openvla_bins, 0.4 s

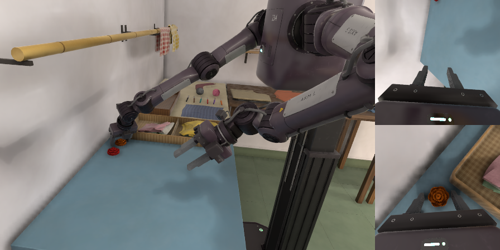R -310 74 1106, -35 61 71, 80 -20 56, 68. L -8 97 672, -79 54 30, 62 67 41, 49. Base. Camera 547, 6 -91 -40

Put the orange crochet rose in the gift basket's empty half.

129 128 129 128 128 128 146 128 128 128 128 128 128 113 128 128 128
